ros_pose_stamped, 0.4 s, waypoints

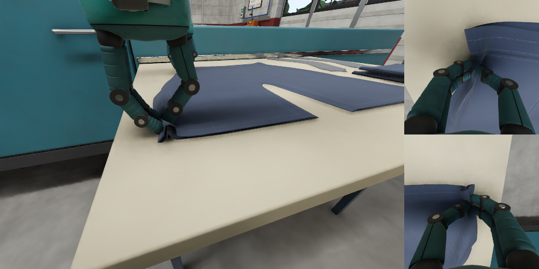R 310 152 818, 0 1 -100, -64 77 1, 0, tips 0 -10 145, 12 5 147, -12 2 146. L 646 309 817, 0 0 -100, 64 -77 0, 2, tips 0 14 145, 12 -4 147, -12 -5 147. Base. Head 23 34. Camera 174 34 907, 76 32 -56, 39 -92 0
right_pose: {position: {x: 0.3103, y: 0.1522, z: 0.8182}, orientation: {x: -0.339, y: 0.941, z: 0.004, w: 0.002}}
right_gripper: {position: 0.0000}
right_thumb: {thumb_x: 0.0000, thumb_y: -0.0102, thumb_z: 0.1447}
right_index: {index_x: 0.0115, index_y: 0.0046, index_z: 0.1470}
right_middle: {middle_x: -0.0115, middle_y: 0.0023, middle_z: 0.1462}
left_pose: {position: {x: 0.6463, y: 0.3093, z: 0.8173}, orientation: {x: -0.941, y: -0.338, z: 0.000, w: 0.001}}
left_gripper: {position: 0.0015}
left_thumb: {thumb_x: 0.0000, thumb_y: 0.0139, thumb_z: 0.1451}
left_index: {index_x: 0.0115, index_y: -0.0042, index_z: 0.1472}
left_middle: {middle_x: -0.0115, middle_y: -0.0052, middle_z: 0.1471}
base: {forward: 0.0000, left: 0.0000, turn_left: 0.000}
head: {pan: 0.398, tilt: 0.600}

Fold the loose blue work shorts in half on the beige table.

right_pose: {position: {x: 0.3109, y: 0.1509, z: 0.8177}, orientation: {x: -0.338, y: 0.941, z: 0.004, w: 0.000}}
right_thumb: {thumb_x: 0.0000, thumb_y: 0.0191, thumb_z: 0.1266}
right_index: {index_x: 0.0115, index_y: -0.0196, index_z: 0.1321}
right_middle: {middle_x: -0.0115, middle_y: -0.0198, middle_z: 0.1325}
left_pose: {position: {x: 0.6467, y: 0.3087, z: 0.8135}, orientation: {x: -0.941, y: -0.338, z: 0.002, w: 0.002}}
left_gripper: {position: 0.0003}
left_thumb: {thumb_x: 0.0000, thumb_y: -0.0165, thumb_z: 0.1270}
left_index: {index_x: 0.0115, index_y: 0.0210, index_z: 0.1321}
left_middle: {middle_x: -0.0115, middle_y: 0.0192, middle_z: 0.1329}
base: {forward: -0.0002, left: 0.0000, turn_left: 0.000}
